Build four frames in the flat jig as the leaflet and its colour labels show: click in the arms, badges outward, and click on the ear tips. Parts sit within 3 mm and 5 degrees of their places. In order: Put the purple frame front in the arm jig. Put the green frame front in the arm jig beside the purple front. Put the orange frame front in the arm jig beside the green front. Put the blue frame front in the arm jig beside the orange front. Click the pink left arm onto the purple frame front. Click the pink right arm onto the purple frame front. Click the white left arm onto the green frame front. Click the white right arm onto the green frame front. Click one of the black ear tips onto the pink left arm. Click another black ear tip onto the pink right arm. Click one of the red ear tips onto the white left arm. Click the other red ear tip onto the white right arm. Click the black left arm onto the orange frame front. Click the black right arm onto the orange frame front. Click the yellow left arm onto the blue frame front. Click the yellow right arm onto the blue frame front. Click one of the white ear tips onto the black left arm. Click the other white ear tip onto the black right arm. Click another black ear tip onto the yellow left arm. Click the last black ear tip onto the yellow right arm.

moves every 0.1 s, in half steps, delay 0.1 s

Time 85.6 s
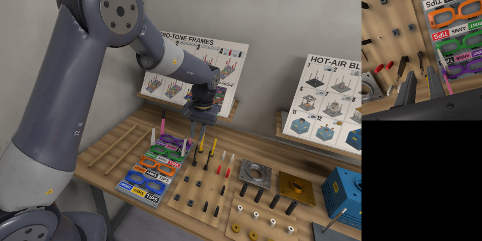C534 R524608377500600501409500542022e471507327

R563520413
R562520415
R560524419
R552538428
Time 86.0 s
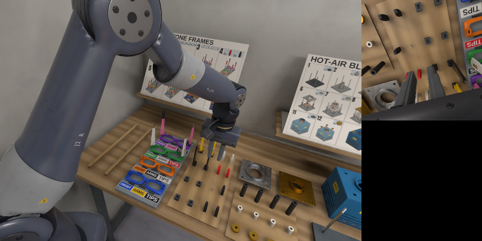C534 R538613358500600501409499542022e478508320

R542554441
R526560463
R513558481
R502542493
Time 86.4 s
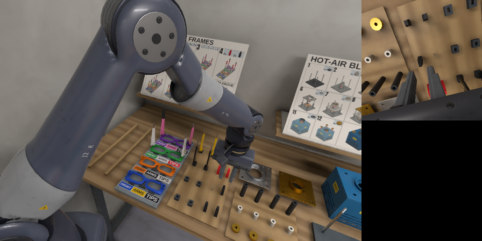C534 R546625347500600501409499542022e487513317

R499524498
R498510501
hold
hold
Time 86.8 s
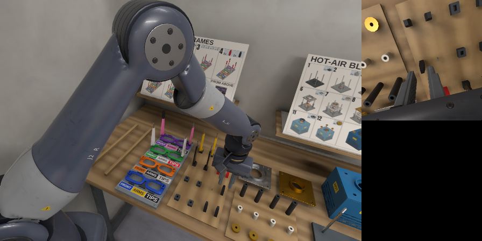C534 R546630347500600501409500542022e490516318

R499498498
R499500498
R498512501
R498526501
R498538501
R497542500
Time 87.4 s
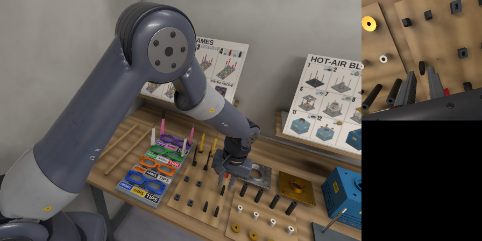C534 R546632347500600501409500542022e491517319

R497534500
R500522500500502500500
R500510500
R499502498500500500500
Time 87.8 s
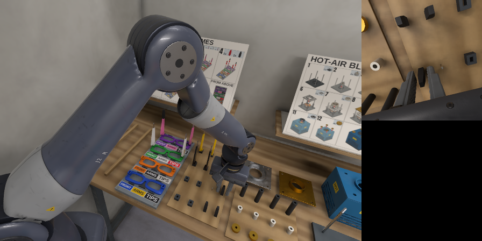C534 R546640347500600501409500542022e494521321

hold
R497498500500500500478
hold
hold
